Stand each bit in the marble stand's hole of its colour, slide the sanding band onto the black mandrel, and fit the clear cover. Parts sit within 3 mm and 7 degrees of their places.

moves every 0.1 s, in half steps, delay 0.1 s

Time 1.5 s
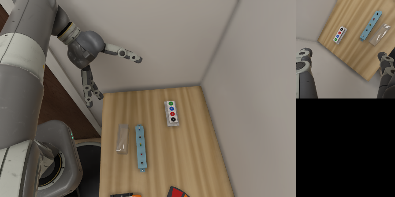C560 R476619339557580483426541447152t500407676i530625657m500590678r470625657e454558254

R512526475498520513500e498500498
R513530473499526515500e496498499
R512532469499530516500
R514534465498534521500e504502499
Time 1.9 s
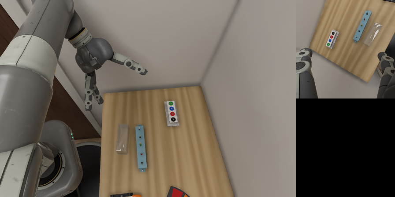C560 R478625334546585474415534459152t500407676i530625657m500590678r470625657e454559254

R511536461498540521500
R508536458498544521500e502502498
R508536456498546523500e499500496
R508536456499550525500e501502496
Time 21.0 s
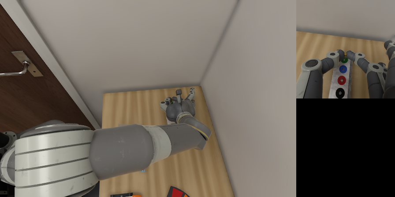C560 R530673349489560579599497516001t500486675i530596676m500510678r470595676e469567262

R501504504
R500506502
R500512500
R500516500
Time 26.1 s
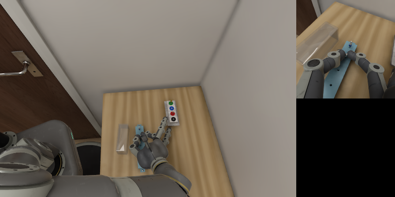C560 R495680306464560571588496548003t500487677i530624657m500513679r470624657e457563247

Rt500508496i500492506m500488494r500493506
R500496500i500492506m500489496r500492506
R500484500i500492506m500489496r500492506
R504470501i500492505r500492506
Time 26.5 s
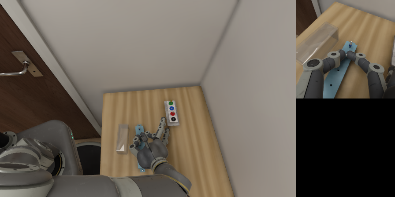C560 R495680306463560571588496548000t500488676i530616664m500511677r470617663e457563247

R523460512500504500500i500492505r500492505
R546458526500510500500i500492505r500492505
R569466540500518500500i500492505r500492505
R583478549500524500500i500492505r500492505
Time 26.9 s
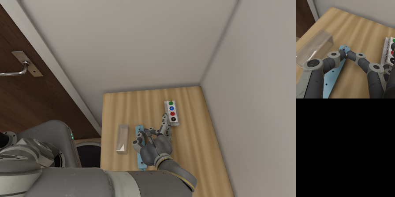C560 R500672309466560572589496545000t500488675i530607670m500512678r470607670e454560250

R587488552500528500500i500491504r500493504
R589496552500530500500e526514507
R587506551502528500500
R578516544502524498500
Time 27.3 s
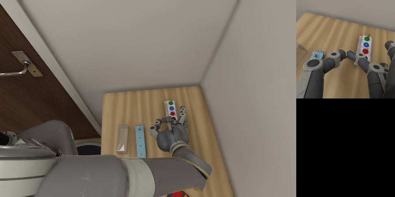C560 R519668321480561577596497527000t500488675i530596675m500512678r470599675e459562253

R553524531
R525526516500506498500
R509518504
R502506502
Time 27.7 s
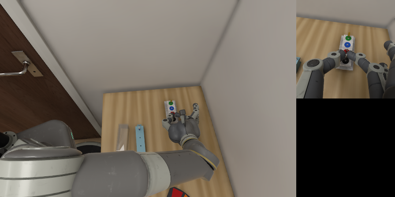C560 R531673328488560579599497517000t500488675i530595676m500512678r470598675e467567254

hold
hold
R500502500498500498500
R498504502495500497500
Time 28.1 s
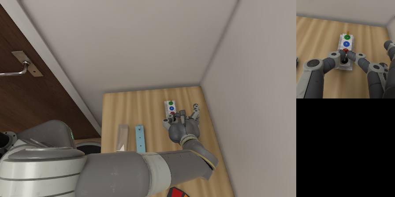C560 R532674328489560579599496516000t500488675i530595676m500512678r470598675e467567254

R498508502
R500512500
R500518500
R498520500
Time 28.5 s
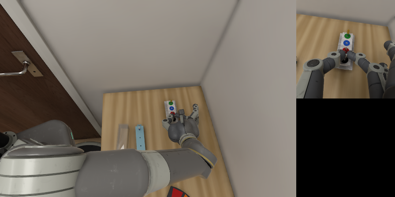C560 R532675328490562578599495516000t500488675i530595676m500512678r470598675e467567254

R498516500
R500508500
hold
R500502500
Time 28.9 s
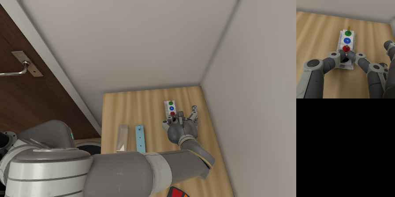C560 R532678328490562578599495516000t500488675i530595676m500512678r470598675e469569254

hold
hold
Rt500505498i500500501m500491496r500499500
Rt500502500i500500501m500497499
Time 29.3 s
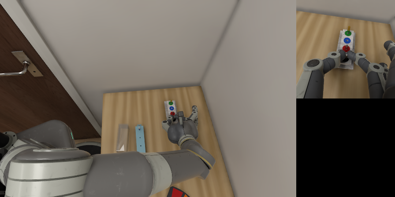C560 R532679328490562578599495516000t500488675i530595676m500512678r470598675e469569254

Rt500499500i500499500m500501500r500501500
Rt500498500i500499500m500502500r500501500
Rt500496500i500500499m500503500
Rt500495500m500504500
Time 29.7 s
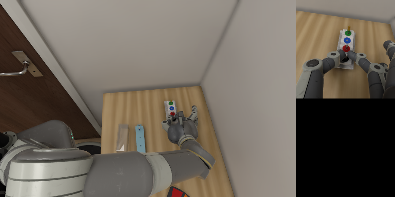C560 R532679328490562578599495516004t500487676i530594676m500514678r470599675e469569254

Rt500492500i500514493m500505500r500512492
Ri500521489r500519488
Ri500522487r500520487
Ri500516489r500514490
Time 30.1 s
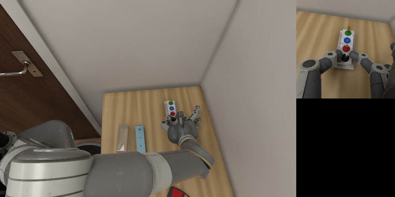C560 R532679328490562578599495516016t500480676i530611668m500519678r470613667e469569254

Ri500510492m500501500r500507494
Rr500504496
R500496500i500503497r500503497
R498478500
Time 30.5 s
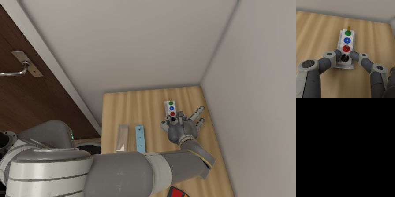C560 R532679328490562578599495516018t500478676i530623658m500520678r470623659e469569254

R489460498500498500500
R465450488500486500500
R443450480502472500500
R435466478502466502500
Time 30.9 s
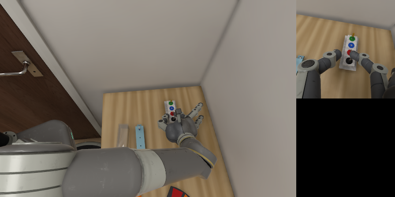C560 R526670326485562577597495523018t500478676i530624657m500520678r470624657e464565255

R433482478500464502500
R435494480500462502500
R433502480501462504500
R433514478501462504500
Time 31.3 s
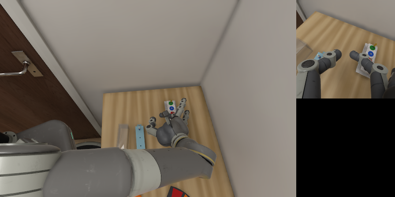C560 R511666322465562571588495548018t500478676i530625657m500520678r470624657e460562254

R433524478501462504500
R437542481501466504500
R448556485500474502500
R470552492500486502500
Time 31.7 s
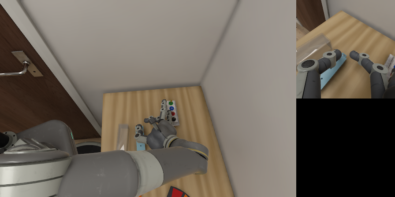C560 R497673317447560560573496568018t500478676i530625657m500520678r470624657e463565252

R487538496
R498520498
hold
hold
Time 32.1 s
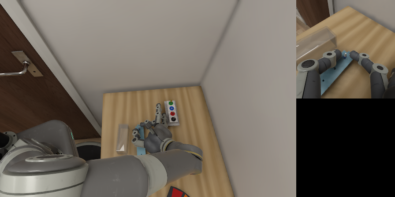C560 R494680316444560558570497571018t500478676i530625657m500520678r470624657e467569251

Rt500504500m500496500
Rm500495500
Rt500504500m500495500
Rt500504500m500495500
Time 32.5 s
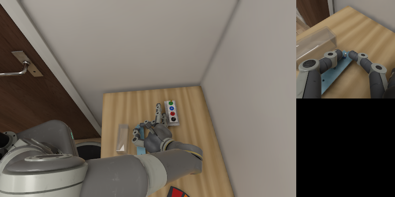C560 R494680316445560558570497571012t500481676i530625657m500516678r470624657e467568251

Rt500504500m500495500
Rt500504500m500495500
Rt500504500m500495500
Rt500499500m500499499
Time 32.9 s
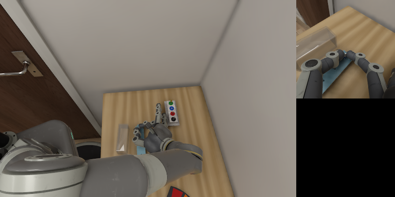C560 R494680316445560558570497571003t500485676i530625657m500511678r470624657e467568251

Rt500502499i500498502m500495497r500499501
Rt500505497i500493506m500490495r500493506
R500498500t500508497i500493506m500489496
R500486500i500492506m500490496r500492506
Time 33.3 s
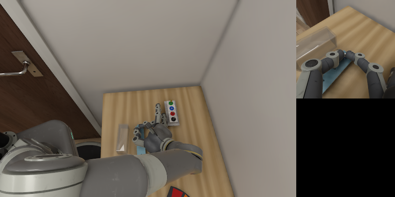C560 R494680316445560558570497571001t500485675i530621660m500510677r470621660e467568251

R502470502i500492506r500492506
R509456506500504498500i500492506r500492506
R519448513500512500500i500492505r500492505
R533452522500522500500i500492505r500492505
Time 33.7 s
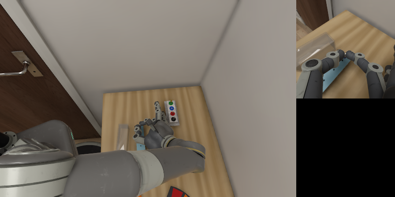C560 R495672317447561559572496569000t500486675i530611668m500510677r470611668e464565252

R547464532500530500500i500492505r500492505
R549476533500534502500i500492505r500492505
R545486532502534502500i500493504r500492504
R543492531502534500500
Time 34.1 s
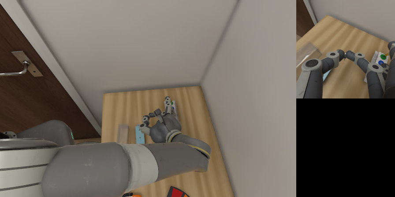C560 R506665324460560569586497551000t500486675i530601674m500510677r470601674e459561255

R543496533500534498500
R543500533500534498500i500498501r500497501
R545502532502536500500
R547506532502536500500
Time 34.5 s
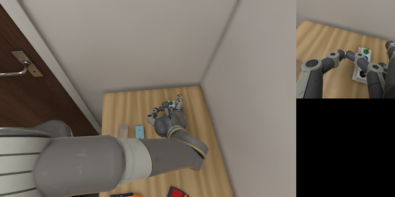C560 R516664331479560577596497528000t500486675i530598675m500510677r470596676e457560258

R548514536500534498500
R550524537500532498500
R548534536500528500500
R533538522500518500500
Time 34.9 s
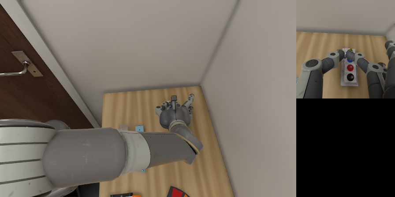C560 R527668339498560580600497504000t500486675i530597676m500510677r470595676e458560260

R514532510
R504518501
hold
hold
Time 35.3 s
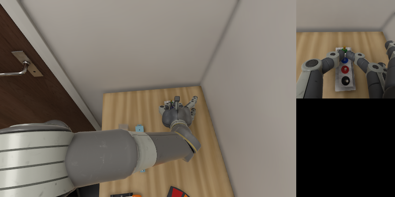C560 R530673341502560580600497499000t500486675i530597676m500510677r470595676e463563260

hold
R501504504
R501508506
R501510504
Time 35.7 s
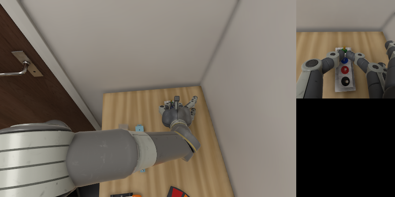C560 R530674342503560580600497499000t500486675i530597676m500510677r470595676e463563260

R500512500
R500516500
R500520500
R500516500
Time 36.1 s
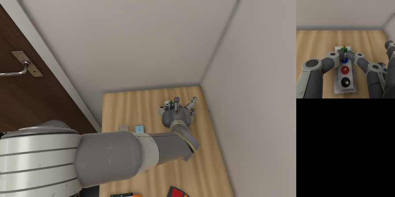C560 R531677342503560580600497499000t500486675i530597676m500510677r470595676e465564260

R500510500
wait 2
Rt500505498m500493497
Rt500502499m500498499
Rt500499500m500501500
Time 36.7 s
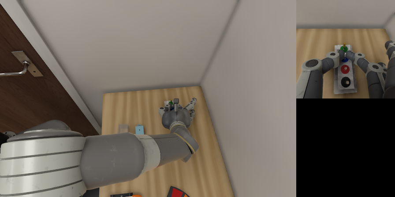C560 R531679342503560580600497499000t500486675i530597676m500510677r470595676e467566259

Rt500498500m500502500
Rt500496500m500503500
Rt500496500m500504500
Rt500495500i500513492m500505500r500514493
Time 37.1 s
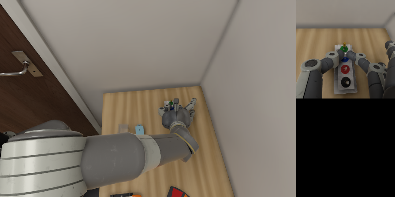C560 R531679342503560580600497499005t500484675i530597676m500512678r470595676e467566259

Rt500498500i500516490r500520489
Rt500499500i500516490m500503500r500522486
Ri500515489r500515489
R498496500i500512491r500510492
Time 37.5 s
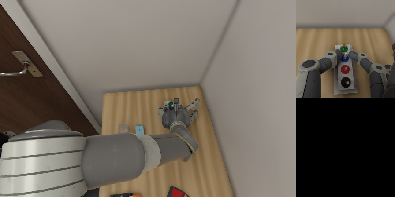C560 R531679342503560580600497499014t500480675i530612667m500517678r470613666e467566260

R498480498i500508493r500506495
R494464491r500504497
R483456467502498500500i500501499
R470458441504496499500i500503497
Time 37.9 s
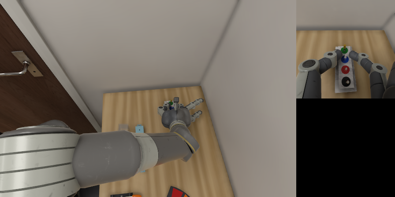C560 R530675342503560580600496499015t500480675i530621660m500518678r470624658e463563260

R461470422506496501500i500503497e455480466
R453488413508496500500i500505496
R452502409510494500500
R452508411511492502500i500505496
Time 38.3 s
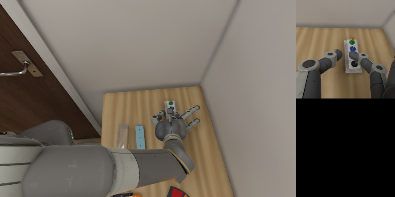C560 R522668326502557582600496501015t500480676i530620661m500518678r470625657e453558254

R454514411511492502500i500504497
R454518411513492502500i500502498
R454522409511494502500
R452524411511494502500
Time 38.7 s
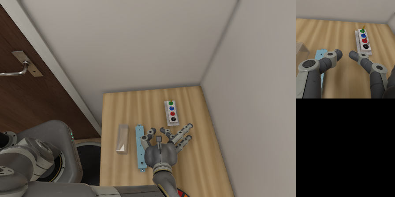C560 R511671306498550587600495505015t500480676i530625657m500518678r470625657e450560244

R453528413509494502500
R455532415507494503500
R459530426506494501500
R468530441504496501500
